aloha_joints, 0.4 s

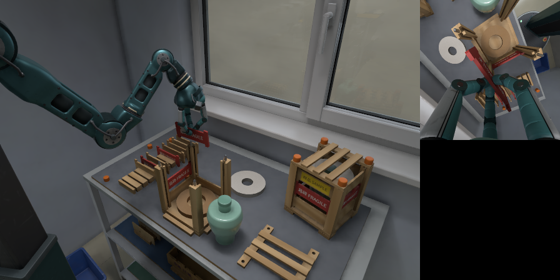R joints 45 28 108 -30 -103 -151, 356 -356 307, -4 -3 -100, 0 100 -3, 1, tips 0 -6 149, 11 7 152, -6 4 149. Torso joints 823. Base. Camera -435 -560 775, 83 15 -53, 16 -99 -4
[0.777, 0.489, 1.884, -0.529, -1.802, -2.643, 0.01, 0.000, -0.006, 0.149, 0.011, 0.007, 0.152, -0.006, 0.004, 0.149, 0.823, 0.000, 0.000, 0.000]

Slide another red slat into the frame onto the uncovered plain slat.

[0.851, 0.549, 1.735, -0.495, -1.680, -2.654, 0.08, 0.000, 0.008, 0.139, -0.016, -0.009, 0.131, 0.015, -0.008, 0.132, 0.823, 0.000, 0.000, 0.000]
